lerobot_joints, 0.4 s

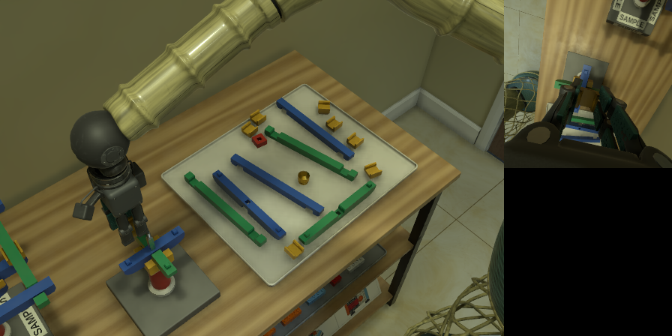R joints 115 -3 53 69 -50 -68 -3, 829 189 282, 0 0 -100, 85 -52 0, 31. Torso joints 705. Base. Camera 420 650 1147, 22 -59 -78, -94 -34 0
{"j1.pos": 115.2, "j2.pos": -2.9, "j3.pos": 52.6, "j4.pos": 69.2, "j5.pos": -49.7, "j6.pos": -68.0, "j7.pos": -3.3, "grip.pos": 28, "t1.pos": 705.2, "forward.pos": 0.0, "left.pos": 0.0, "turn_left.pos": 0.0}

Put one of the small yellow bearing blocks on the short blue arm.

{"j1.pos": 112.7, "j2.pos": -6.3, "j3.pos": 51.8, "j4.pos": 65.7, "j5.pos": -49.7, "j6.pos": -66.8, "j7.pos": -3.7, "grip.pos": 20, "t1.pos": 705.2, "forward.pos": 0.1, "left.pos": 0.0, "turn_left.pos": 0.0}
